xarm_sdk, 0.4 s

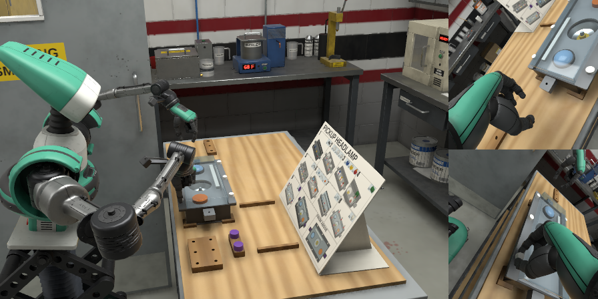R 390 -64 97, 0 0 -100, 4 100 0, 3, tips 15 34 124, 16 58 125, 7 45 63, -10 43 56, -22 42 51. L 449 318 136, 1 0 -100, -87 49 -1, 22, tips 15 -21 124, 15 -73 125, 6 -43 74, -10 -40 66, -21 -39 59. Base. Camera 348 -1269 773, 14 91 -40, 99 -17 -3
right.set_servo_cartesian([389.7, -64.0, 97.4, 179.8, 0.3, 177.7])
right.set_gripper_position(27)
right.move_thumb(15.4, 33.8, 124.1)
right.move_index(16.2, 58.4, 125.4)
right.move_middle(6.7, 45.4, 62.9)
right.move_ring(-9.7, 43.3, 56.2)
right.move_little(-21.7, 41.8, 50.6)
left.set_servo_cartesian([449.0, 318.0, 136.5, -179.4, 0.1, -119.4])
left.set_gripper_position(193)
left.move_thumb(15.0, -21.1, 123.9)
left.move_index(15.4, -72.7, 124.9)
left.move_middle(5.7, -43.1, 73.8)
left.move_ring(-9.7, -39.9, 65.6)
left.move_little(-21.2, -39.0, 59.4)
base.move(0.0, 0.0, 0.0)

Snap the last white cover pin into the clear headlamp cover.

right.set_servo_cartesian([389.8, -64.2, 87.2, 179.9, 0.1, 177.7])
right.set_gripper_position(0)
right.move_thumb(17.3, 49.6, 119.2)
right.move_index(18.7, 42.8, 119.6)
right.move_middle(6.7, 45.4, 63.2)
right.move_ring(-10.7, 43.3, 56.1)
right.move_little(-21.3, 41.8, 50.6)
left.set_servo_cartesian([449.4, 317.9, 136.4, -179.5, 0.1, -119.4])
left.set_gripper_position(195)
left.move_thumb(15.1, -20.8, 123.9)
left.move_index(15.3, -72.8, 124.9)
left.move_middle(5.7, -43.2, 73.9)
left.move_ring(-9.8, -40.0, 65.5)
left.move_little(-20.9, -39.0, 59.5)
base.move(0.1, 0.0, 0.0)
